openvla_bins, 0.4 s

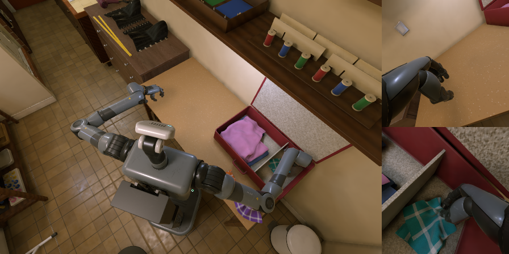R 625 247 1212, -27 62 73, 74 -35 57, 0, tips 19 42 122, 25 58 123, 6 48 125, -14 43 56. L -227 -208 1293, 13 38 92, -73 66 -17, 34, tips 17 -21 124, 26 -72 125, 6 -72 124, -13 -40 67. Base. Camera 1218, 0 -47 -88

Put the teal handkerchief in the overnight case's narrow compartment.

130 129 131 128 128 128 57 125 91 142 130 147 133 128 159 137 128 126 133 128 128 128 128 128 128 91 128 128 128 128 128 128 128 128 128 128 128 128 128 128 128
